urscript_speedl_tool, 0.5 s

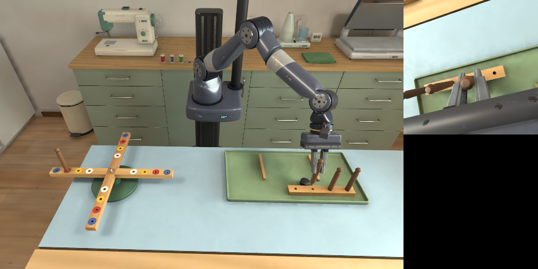R 379 638 581, 0 88 -48, -100 1 1, 15. Base. Camera 766, 0 64 77, 100 1 0

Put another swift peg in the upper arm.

speedl(in_tool([-0.035, 0.211, -0.059, 0.00, 0.00, 0.00]), a=5)
rq_move(255)
set_base([0.000, 0.000, 0.000])
